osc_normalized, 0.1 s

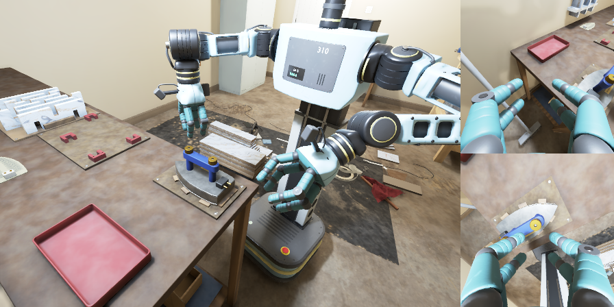R 522 -107 176, -1 9 -100, -34 -94 -8, 36, tips 19 -26 131, 19 26 131, -19 26 131, -19 -26 131. L 561 206 179, 72 -40 -57, -49 -87 0, 44, tips 19 30 131, 19 -30 131, -19 -30 131, -19 30 131. Base. Camera 862 370 491, -60 -57 -57, -71 70 5

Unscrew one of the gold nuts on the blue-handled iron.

[0.002, 0.005, -0.037, -0.003, 0.008, 0.000, 0.36, 0.000, 0.000, 0.000, 0.000, 0.000, 0.000, 0.000, 0.000, 0.000, 0.000, 0.000, 0.000, 0.001, 0.004, -0.001, 0.000, 0.000, 0.000, 0.22, 0.000, 0.000, 0.000, 0.000, 0.000, 0.000, 0.000, 0.000, 0.000, 0.000, 0.000, 0.000, 0.000, 0.000, 0.000]
